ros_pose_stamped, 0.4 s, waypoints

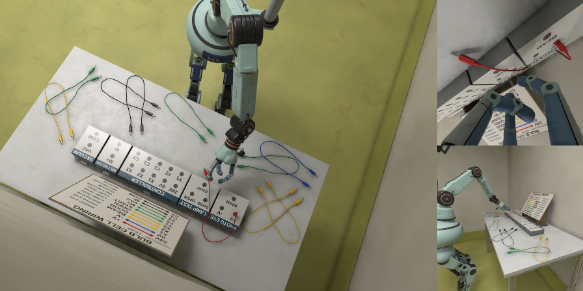R 661 40 109, 71 -27 -65, 70 19 69, 33, tips 0 28 102, 20 12 147, -20 11 146. Base. Camera 990 -76 1531, -31 8 -95, -10 99 11
pose: {position: {x: 0.6611, y: 0.0401, z: 0.1091}, orientation: {x: 0.618, y: 0.664, z: 0.158, w: 0.390}}
gripper: {position: 0.0332}
thumb: {thumb_x: 0.0000, thumb_y: 0.0282, thumb_z: 0.1023}
index: {index_x: 0.0197, index_y: 0.0116, index_z: 0.1466}
middle: {middle_x: -0.0197, middle_y: 0.0111, middle_z: 0.1465}
base: {forward: 0.0000, left: 0.0000, turn_left: 0.000}

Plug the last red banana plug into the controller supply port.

pose: {position: {x: 0.6522, y: 0.0238, z: 0.0986}, orientation: {x: 0.740, y: 0.533, z: 0.211, w: 0.353}}
gripper: {position: 0.0333}
thumb: {thumb_x: 0.0000, thumb_y: 0.0284, thumb_z: 0.1016}
middle: {middle_x: -0.0198, middle_y: 0.0106, middle_z: 0.1464}
base: {forward: 0.0000, left: 0.0001, turn_left: 0.000}
